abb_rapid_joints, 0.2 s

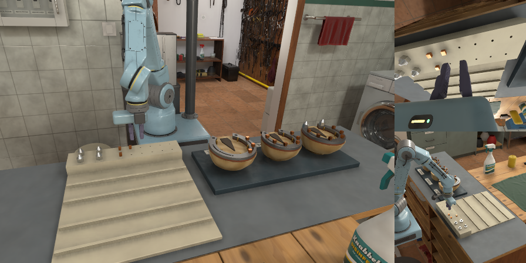R joints 50 12 32 133 -21 43 -22, 373 -123 93, 0 0 -100, 0 100 0, 20. Torso joints 437. Base. Camera 1159 -196 486, -85 30 -44, 31 95 3
MoveAbsJ [49.8,12.0,31.8,132.7,-21.5,43.4,-21.8], vmax, fine, tool0;
g_MoveTo 19.8;
Set_torso [437.2];
Set_base [0.0,0.0,0.0];

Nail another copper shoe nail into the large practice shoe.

MoveAbsJ [51.9,13.1,30.1,133.5,-22.0,41.2,-23.9], vmax, fine, tool0;
Set_base [0.0,-0.1,0.0];
